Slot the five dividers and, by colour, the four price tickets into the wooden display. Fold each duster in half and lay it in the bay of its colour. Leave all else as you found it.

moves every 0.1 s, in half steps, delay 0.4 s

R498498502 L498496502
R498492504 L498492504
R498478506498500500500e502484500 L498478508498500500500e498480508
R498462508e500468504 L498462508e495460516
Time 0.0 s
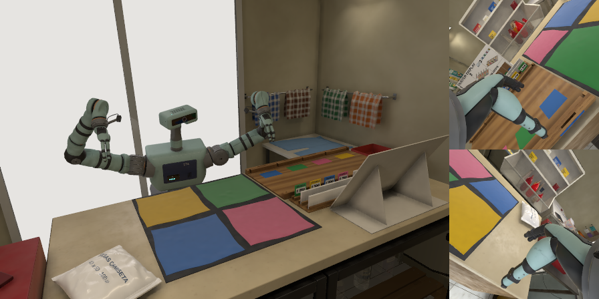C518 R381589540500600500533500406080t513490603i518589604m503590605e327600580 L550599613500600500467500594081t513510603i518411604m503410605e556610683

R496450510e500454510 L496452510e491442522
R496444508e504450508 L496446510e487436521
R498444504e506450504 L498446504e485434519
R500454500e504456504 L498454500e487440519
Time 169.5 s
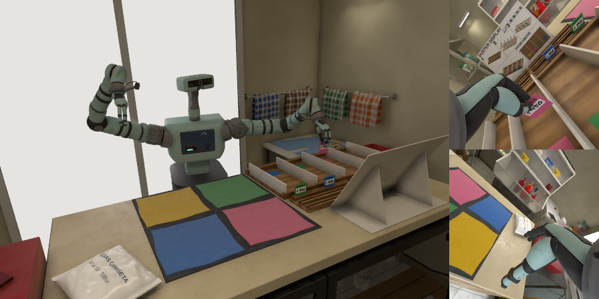C518 R402557545500600500524500403080t513490603i518589604m503590605e352566595 L621609616504600495455507589001t513468604i517455605m503454605e589606696

L494506586
L492510578
L495512562
L498512546e483524517
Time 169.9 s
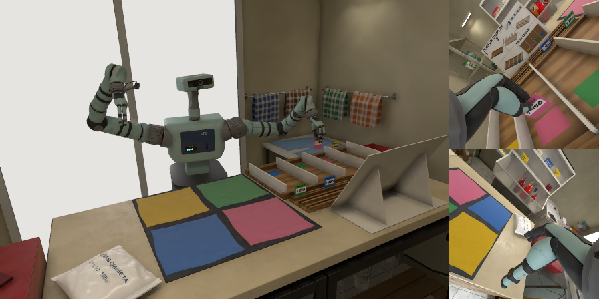C518 R402557545500600500524500403080t513490603i518589604m503590605e352566595 L620610634505600495455507589001t513468604i517455605m503454605e585614706

L499516530
L499520516
L500526510
L500530506
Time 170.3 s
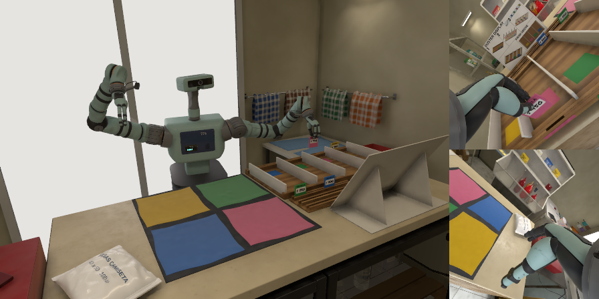C518 R402557545500600500524500403080t513490603i518589604m503590605e352566595 L619612650505600495455507589001t513468604i517455605m503454605e579620715

L500534506
L498534504
L498520502
hold
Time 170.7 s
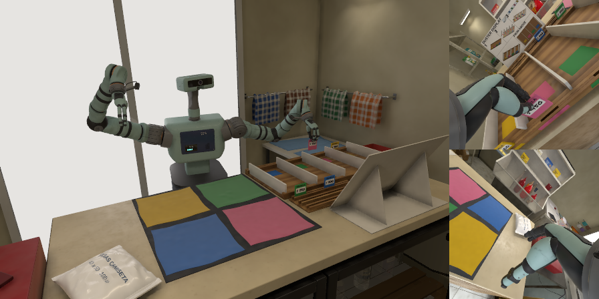C518 R402557545500600500524500403080t513490603i518589604m503590605e352566595 L619618653504600495455506589001t513468604i517455605m503454605e576626717

hold
hold
L498496502500498498500
hold
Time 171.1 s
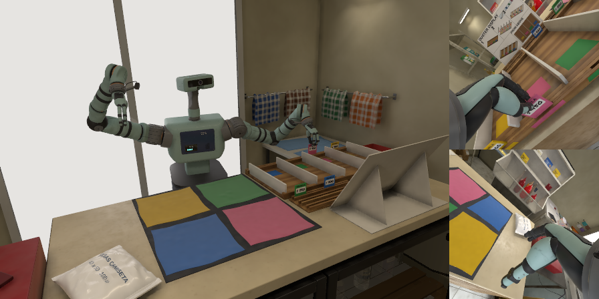C518 R402557545500600500524500403080t513490603i518589604m503590605e352566595 L619624653504600495455506589001t512468604i517455605m503454605e574631717

L496496502500498498500
L496496502498498496500
L496496502498498496500
L496496502500498496500
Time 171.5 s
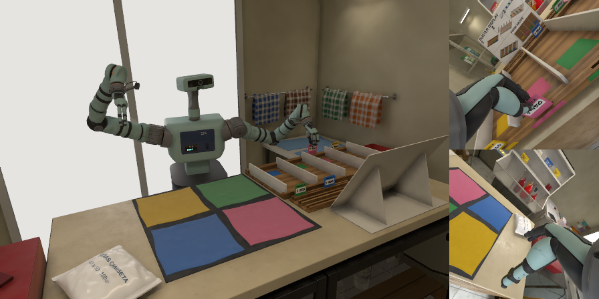C518 R402557545500600500524500403080t513490603i518589604m503590605e352566595 L619624653505600496454506589001t512468604i517455605m503454605e574631717

hold
hold
hold
L496498502
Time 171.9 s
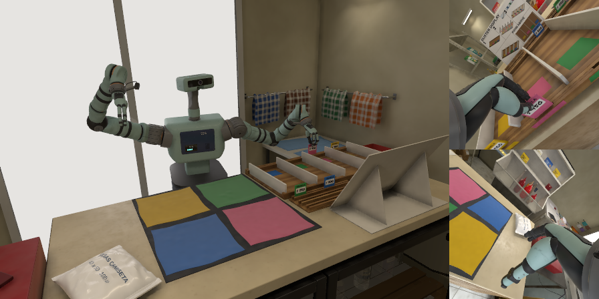C518 R402557545500600500524500403080t513490603i518589604m503590605e352566595 L619624653508600495453508588001t512468604i517455605m503454605e573632717

L496500502
L498500502
L498500502
L498500502t502495499i500503499m500503499
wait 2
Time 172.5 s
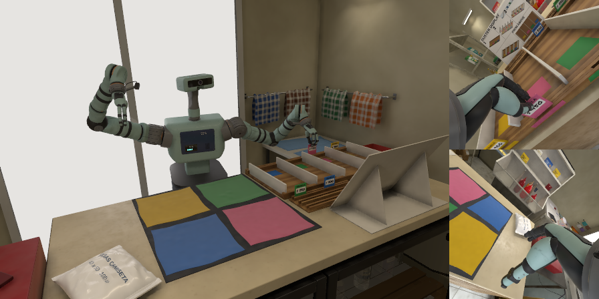C518 R402557545500600500524500403080t513490603i518589604m503590605e352566595 L618624653508600495453508588001t512468604i517455605m503454605e573633717

hold
L498500502
L498502502e498508494
L498504502e498510494
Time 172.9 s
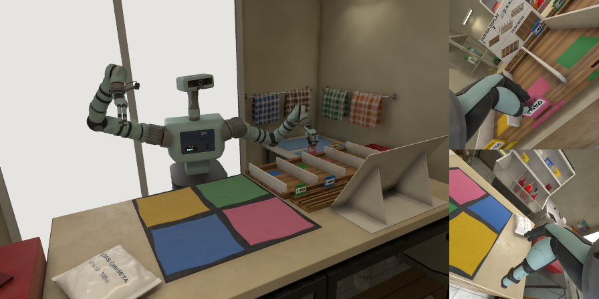C518 R402557545500600500524500403080t513490603i518589604m503590605e352566595 L618625653508600495453508588001t513468605i517455605m503454605e572633717

L498504502e498508496
L498506502
L500506502
L500506504
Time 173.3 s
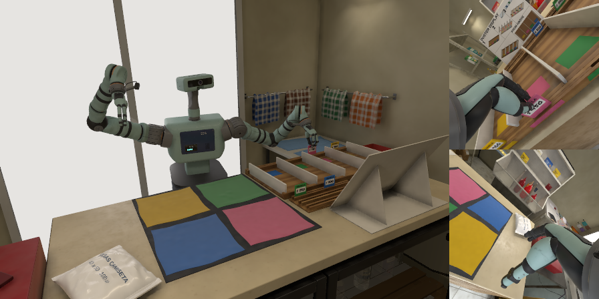C518 R402557545500600500524500403080t513490603i518589604m503590605e352566595 L618626653508600496453508588001t513468605i518455605m503454605e572634716

L498506504
L498504502
L498502502t500494498m501502499
L498502502
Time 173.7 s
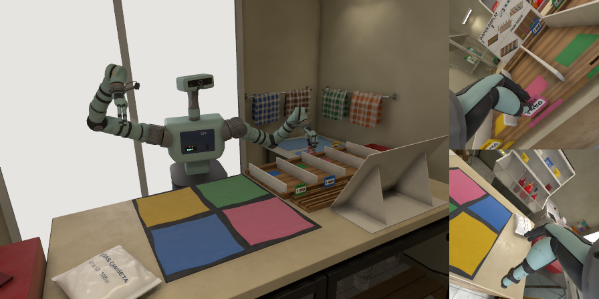C518 R402557545500600500524500403080t513490603i518589604m503590605e352566595 L618628653508600495453508588001t513468605i518455605m503454605e571636716

hold
hold
L500498502t501496499i500503499m500502499
L500496502t500499500i500501500m500501500
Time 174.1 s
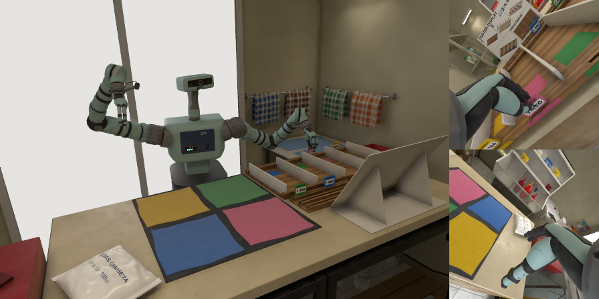C518 R402557545500600500524500403080t513490603i518589604m503590605e352566595 L618629653508600495453508588001t513468605i518455605m503454605e571637716

Lt500501500i500499500m500499500
Lt500501500i500499500
Lt500502500i500498500m500498500
Lt500502500i500497500m500497500
Lt500505500i500493500m500494500
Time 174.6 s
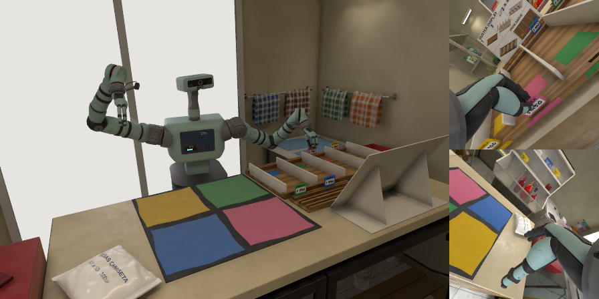C518 R402557545500600500524500403080t513490603i518589604m503590605e352566595 L618629653508600495453508588001t513468605i518454606m504454605e571637716

Lt500508500i500490500m500491500
Li500492500
hold
hold
L498480502
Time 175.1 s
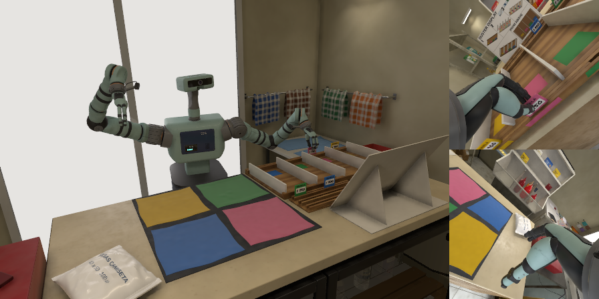C518 R402557545500600500524500403080t513490603i518589604m503590605e352566595 L618629653508600496453508588010t512472605i518449605m504449605e571637716

L498462502
L498456500
L498458498t500501500
L498458490502502502500e522462491
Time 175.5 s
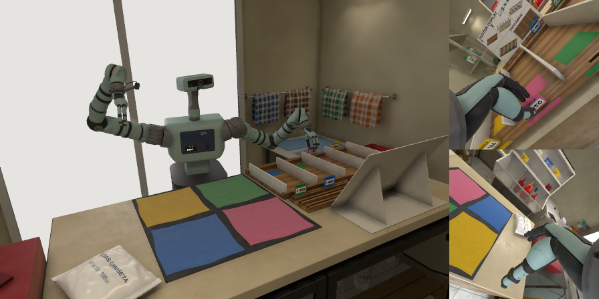C518 R402557545500600500524500403080t513490603i518589604m503590605e352566595 L618629653508600495453508588022t512478605i518443605m504443605e571637716

L501456478504502506500
L504454464504504508500
L502454450506506508500
L503462442504504506500
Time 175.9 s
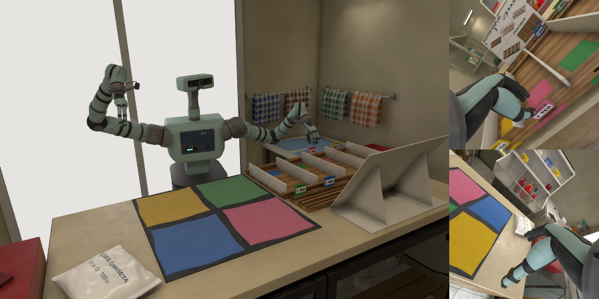C518 R402557545500600500524500403080t513490603i518589604m503590605e352566595 L618620652508600496453507588023t512478605i518443605m504443605e574630717

L501472438502502504500
L497478432
L495480428
L494484420
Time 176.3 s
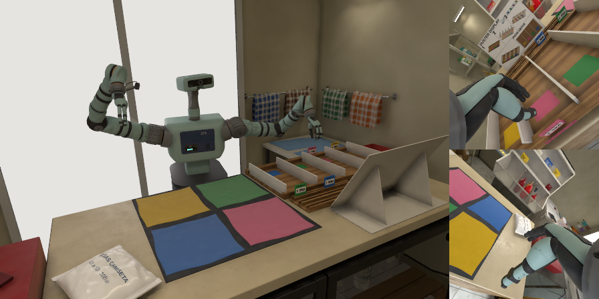C518 R402557545500600500524500403080t513490603i518589604m503590605e352566595 L619611643501600500456501590023t512478605i518443605m504443605e581616713

L494484412
L490486403
L489488401
L487490401
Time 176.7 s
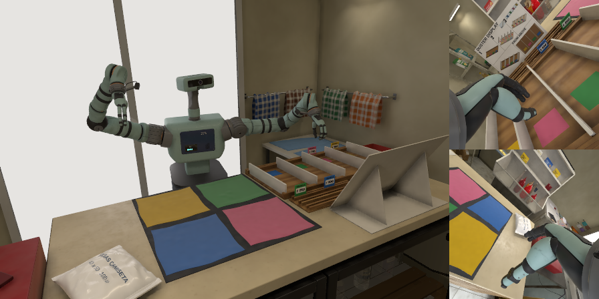C518 R402557545500600500524500403080t513490603i518589604m503590605e352566595 L619607627499600501456499590023t512479605i518443605m504443605e586606704

L485494403
L486496411
L490496419
L492498450
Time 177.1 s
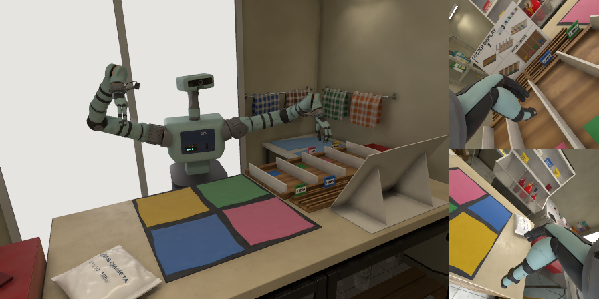C518 R402557545500600500524500403080t513490603i518589604m503590605e352566595 L618604605499600502456498590023t512479605i518443605m504443605e589590692

hold
L500498502
hold
hold
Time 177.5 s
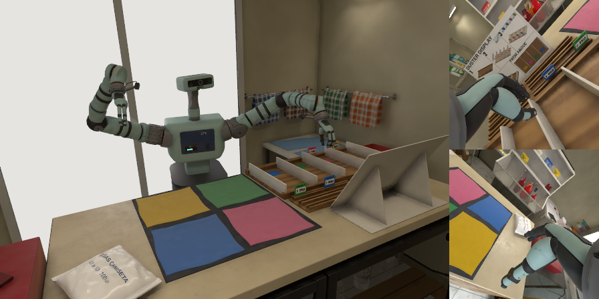C518 R402557545500600500524500403080t513490603i518589604m503590605e352566595 L615604586500600502456498590023t512479605i518443605m504443605e581564677

hold
L490504463
L483510429
L482516421e476494417
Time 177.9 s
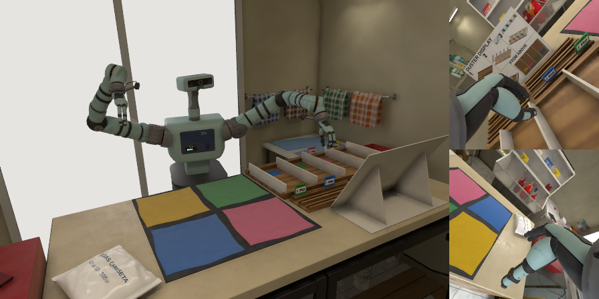C518 R402557545500600500524500403080t513490603i518589604m503590605e352566595 L616604585500600500456500590023t512479605i518443605m504443605e580562675

L481520427e485512427
L485522439e489520437
L488520449
L492522458
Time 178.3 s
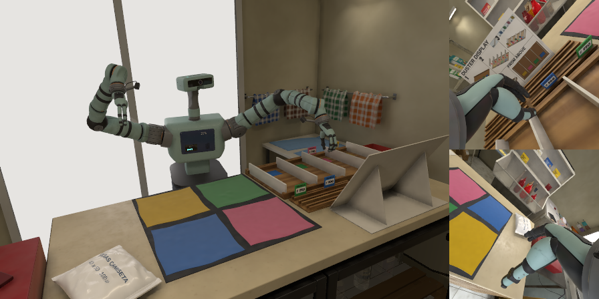C518 R402557545500600500524500403080t513490603i518589604m503590605e352566595 L614606575500600501456499590023t512479605i518443605m504443605e577559667

L492520462e490524457
L494524468
L495528474
L497530478e497528472
